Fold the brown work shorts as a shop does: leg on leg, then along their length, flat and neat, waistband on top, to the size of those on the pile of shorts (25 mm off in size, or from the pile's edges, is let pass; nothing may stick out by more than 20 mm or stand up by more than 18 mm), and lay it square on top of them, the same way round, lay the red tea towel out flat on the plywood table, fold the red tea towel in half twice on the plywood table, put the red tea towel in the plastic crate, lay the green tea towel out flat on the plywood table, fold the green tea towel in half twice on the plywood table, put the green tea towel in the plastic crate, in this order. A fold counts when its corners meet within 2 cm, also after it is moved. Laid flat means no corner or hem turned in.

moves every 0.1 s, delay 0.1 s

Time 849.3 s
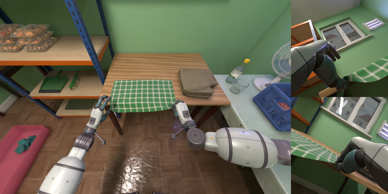C551 R550648345490572569496430572000t520552653i530563655m505561654e657584253 L439643344529531591490595471084t521495653i530390655m506390655e399640179 E500552

L501511496
L504514499
L506515500
L509516501
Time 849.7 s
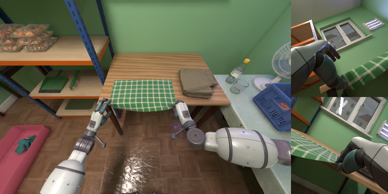C551 R550648345490572569496430572000t520552653i530563655m505561654e657584253 L439648342529531591490595471084t521495653i530390655m506390655e401640177 E500552

L510515500
L510513501
L509511503
L510510506
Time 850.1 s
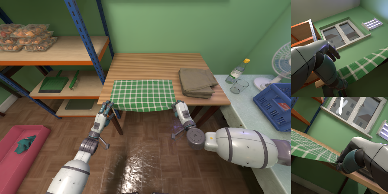C551 R550648345490572569496430572000t520552653i530563655m505561654e657584253 L443654342529531591490595471084t521495653i530390655m506390655e404642178 E500552

L512510508
L512508511
L511507512
L508504513
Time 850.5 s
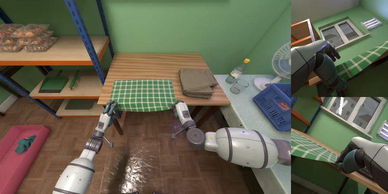C551 R550648345490572569496430572000t520552653i530563655m505561654e657584253 L447658345529531591490595471084t521495653i530390655m506390655e408644182 E500552

L506502514
L504501517
L504499519
L503500517
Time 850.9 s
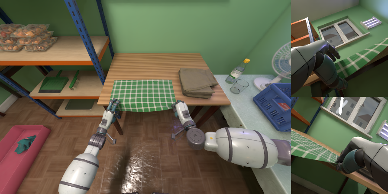C551 R550648345490572569496430572000t520552653i530563655m505561654e657584253 L450659351529530591490595471084t521495653i530390655m506390655e410646188 E500552

L502499514
L501495508
L501489503
L500486498
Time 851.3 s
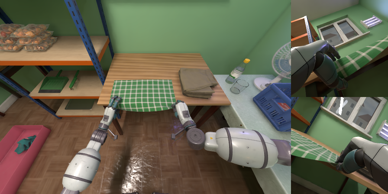C551 R550648345490572569496430572000t520552653i530563655m505561654e657584253 L451658357529531591490595471084t521495653i530390655m506390655e410648193 E500552

L499485496
L498486493
L497486491
L495488490
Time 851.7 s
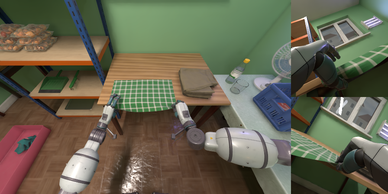C551 R550648345490572569496430572000t520552653i530563655m505561654e657584253 L451652356529531591490595471084t521495653i530390655m506390655e409647191 E500552

L492489491
L490490493
L489491494
L489491494
